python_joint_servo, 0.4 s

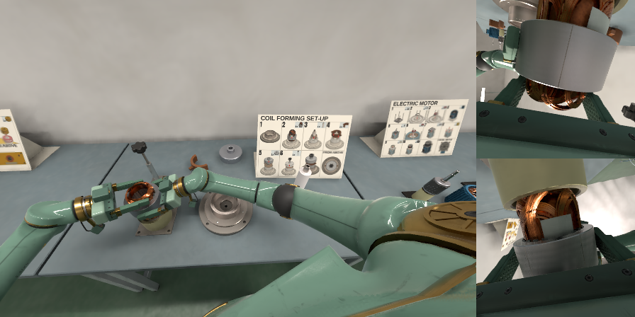R joints 45 9 -59 66 -82 38 -84, 515 123 130, 21 94 -26, -98 22 0, 110. L joints 40 36 -43 76 -74 70 -104, 517 117 178, 13 -96 -23, 99 14 -1, 81. Torso joints 435. Base. Camera 112 -35 616, 65 -31 -69, -44 -90 0
right.servo_j([0.779, 0.154, -1.031, 1.155, -1.437, 0.669, -1.466])
right.gripper.move(0.110)
left.servo_j([0.699, 0.632, -0.751, 1.332, -1.296, 1.213, -1.808])
left.gripper.move(0.081)
torso.move(0.435)
base.move(0.000, 0.000, 0.000)

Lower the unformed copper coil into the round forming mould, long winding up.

right.servo_j([0.832, 0.214, -1.058, 1.269, -1.456, 0.682, -1.265])
right.gripper.move(0.096)
left.servo_j([0.761, 0.667, -0.766, 1.421, -1.314, 1.201, -1.599])
left.gripper.move(0.068)
